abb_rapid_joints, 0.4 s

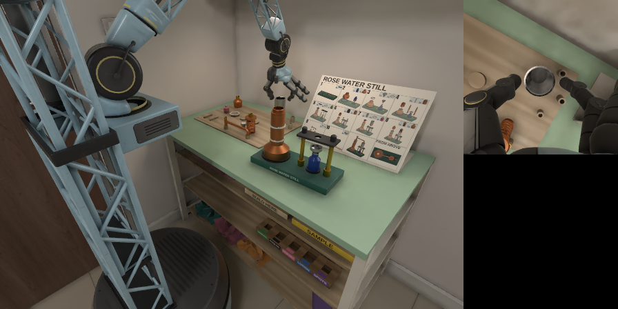R joints 16 43 12 101 0 19 62, 824 -52 895, 32 10 -94, 34 -94 2, 68, tips 0 -47 176, 30 125 157, 0 44 178, -30 124 157. Torso joints 520. Base. Camera -204 -708 1285, 60 61 -52, 69 -73 -5
MoveAbsJ [15.9,43.2,12.4,100.7,-0.2,18.9,62.0], vmax, fine, tool0;
g_MoveTo 67.7;
Set_thumb [0.0,-46.6,176.1];
Set_index [30.3,124.9,156.7];
Set_middle [0.0,44.4,178.3];
Set_ring [-30.3,124.5,157.0];
Set_torso [519.5];
Set_base [0.0,0.0,0.0];

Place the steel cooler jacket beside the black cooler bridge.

MoveAbsJ [15.6,44.1,12.1,100.8,-0.2,17.7,61.9], vmax, fine, tool0;
g_MoveTo 67.1;
Set_thumb [0.0,-44.8,176.1];
Set_index [30.3,125.5,157.0];
Set_middle [0.0,42.6,178.3];
Set_ring [-30.3,124.4,156.9];
